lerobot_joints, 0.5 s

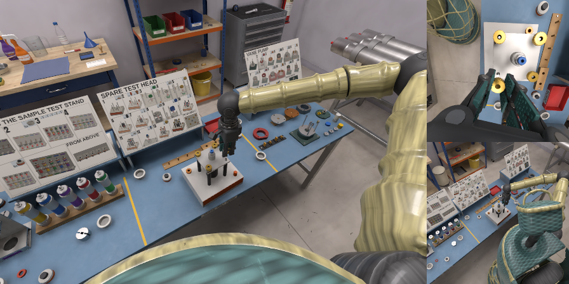R joints 102 54 62 121 -93 -71 -26, 619 -224 259, 0 0 -100, 100 4 0, 22. Torso joints 847. Head -16 48. Camera 126 -23 894, 64 -19 -74, -28 -96 0
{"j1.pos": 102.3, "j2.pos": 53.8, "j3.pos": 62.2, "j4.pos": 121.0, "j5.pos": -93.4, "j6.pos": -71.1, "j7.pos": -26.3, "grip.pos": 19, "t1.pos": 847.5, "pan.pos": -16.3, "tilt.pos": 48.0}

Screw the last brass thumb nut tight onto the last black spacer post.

{"j1.pos": 101.0, "j2.pos": 53.1, "j3.pos": 60.8, "j4.pos": 120.3, "j5.pos": -95.1, "j6.pos": -69.2, "j7.pos": -25.8, "grip.pos": 12, "t1.pos": 847.5, "pan.pos": -16.2, "tilt.pos": 48.0}
